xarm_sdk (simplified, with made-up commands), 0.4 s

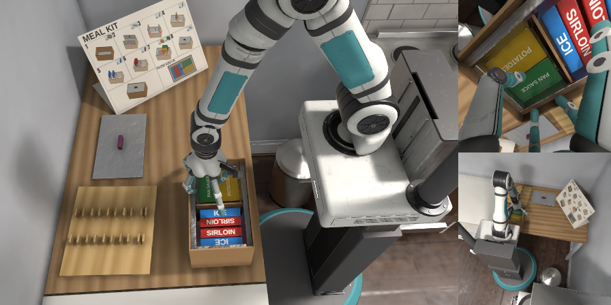R 419 -8 150, 0 0 -100, 100 1 0, 75, tips 0 -38 147, 112 -36 129, 29 40 147, -29 39 146, -112 -36 130. Base. Camera 421 544 1112, -6 -56 -83, -100 6 3
arm.set_servo_cartesian([418.7, -7.7, 150.4, 179.9, 0.0, 90.7])
arm.set_gripper_position(401)
arm.move_thumb(0.0, -38.1, 147.0)
arm.move_index(111.6, -35.8, 129.4)
arm.move_middle(28.8, 39.6, 146.5)
arm.move_ring(-28.8, 39.5, 146.4)
arm.move_little(-111.6, -36.0, 129.7)
base.move(0.0, 0.0, 0.0)

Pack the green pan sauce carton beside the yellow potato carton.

arm.set_servo_cartesian([419.0, -7.7, 171.6, 179.9, 0.0, 90.7])
arm.set_gripper_position(410)
arm.move_index(111.7, -35.7, 129.4)
arm.move_middle(28.5, 39.9, 146.6)
arm.move_ring(-29.2, 41.0, 147.2)
arm.move_little(-112.0, -36.1, 129.4)
base.move(-0.1, 0.1, 0.0)
